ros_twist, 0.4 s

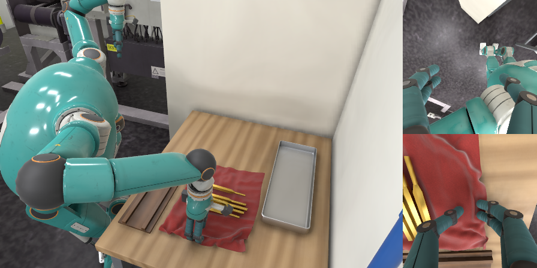R 337 -482 897, 0 0 -100, -59 -81 0, 22, tips 0 -20 146, 12 20 147, -12 20 146. L 197 328 1101, -10 -1 -99, -1 -100 1, 106, tips 0 62 145, 12 -61 146, -12 -61 146. Base. Camera 209 -950 1583, 21 77 -60, 97 -26 1

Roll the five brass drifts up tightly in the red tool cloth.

right_twist: {linear: {x: 0.007, y: 0.009, z: 0.000}, angular: {x: 0.00, y: 0.00, z: 0.00}}
right_gripper: {position: 0.009}
right_thumb: {thumb_x: 0.000, thumb_y: 0.013, thumb_z: -0.001}
right_index: {index_x: 0.000, index_y: -0.009, index_z: 0.000}
right_middle: {middle_x: 0.000, middle_y: -0.009, middle_z: 0.000}
left_twist: {linear: {x: 0.000, y: 0.000, z: 0.000}, angular: {x: 0.00, y: 0.00, z: 0.00}}
left_gripper: {position: 0.107}
left_thumb: {thumb_x: 0.000, thumb_y: 0.000, thumb_z: 0.000}
left_index: {index_x: 0.000, index_y: 0.000, index_z: 0.000}
left_middle: {middle_x: 0.000, middle_y: 0.000, middle_z: 0.000}
cmd_vel: {linear: {x: 0.000, y: 0.000}, angular: {z: 0.000}}
